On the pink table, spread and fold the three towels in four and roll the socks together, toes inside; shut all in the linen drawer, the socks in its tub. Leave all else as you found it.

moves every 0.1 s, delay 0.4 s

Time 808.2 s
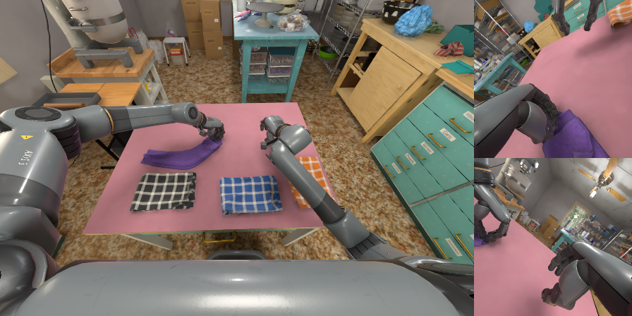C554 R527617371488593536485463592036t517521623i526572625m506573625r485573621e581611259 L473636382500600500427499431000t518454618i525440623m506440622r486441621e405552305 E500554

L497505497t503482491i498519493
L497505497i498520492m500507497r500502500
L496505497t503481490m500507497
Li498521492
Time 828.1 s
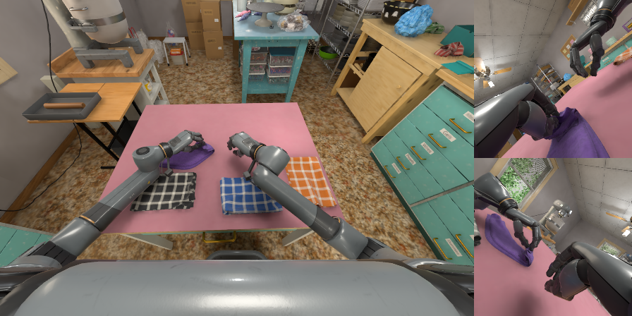C554 R493622353469587539446450568006t517536624i525558625m506558625r486559621e582611255 L457630366548575545445566448000t517453620i525441625m506442625r487449621e393599252 E500554

R491500501501498501500 L498500499
R489500502 L498500499
R488500503501499501500 L498500499
R488500503 L498500499500501500500
R488500503500498500500 L498500499
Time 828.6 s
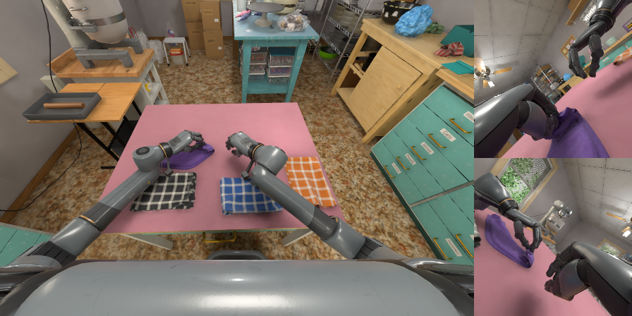C554 R491622354468586539445449567006t517536624i525558625m506558625r486559621e580612256 L456630366548575545445566448000t517453620i525441625m506442625r487449621e392599252 E500554

R488500503500498500500 L498500499
R488500503501499501500 L498500498
R488500503 L497500498
R488500503 L497500498501501499500
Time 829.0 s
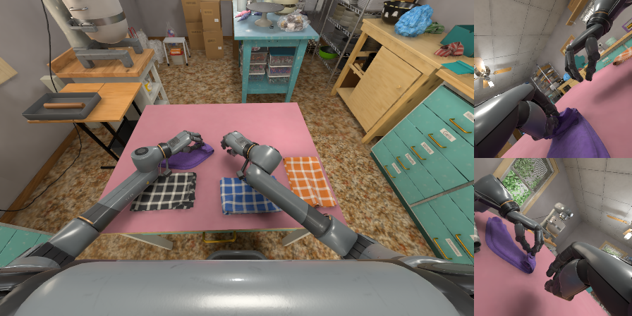C554 R486622355467586540445448565006t517536624i525558625m506558625r486559621e577612259 L455630366548575545445566449000t517453620i525441625m506442625r487449621e392598251 E500554

R488500504500499500500 L497500499
R488500504 L497500499
R488501504 L497501498
R488501504 L497501498500501500500
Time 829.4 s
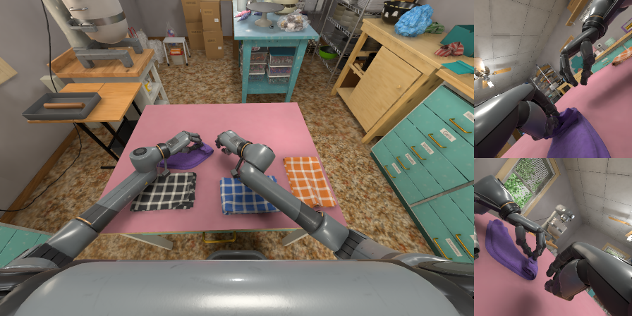C554 R480622356465585540444447564006t517536624i525558625m506558625r486559621e572613261 L454630365548575545445566449000t517453620i525441625m506442625r487449621e392599250 E500554

R488502504 L496501498
R489503504 L496502499
R491503504 L497503499499501500500
R492503503 L498502498
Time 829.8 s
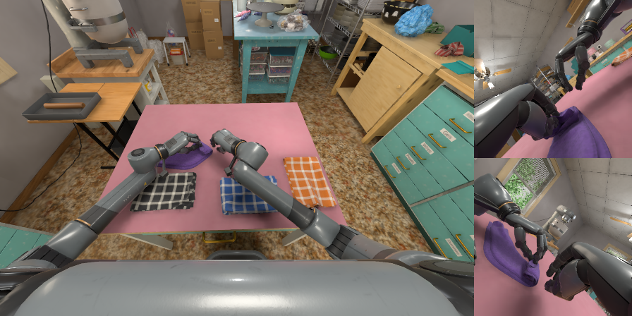C554 R475622358465585539444447564006t517536624i525558625m506558625r486559621e568613264 L453630364549575545445567450000t517453620i525441625m506442625r487449621e392599250 E500554

R493502503 L498502499
R496501502 L498501499
R498500501
hold
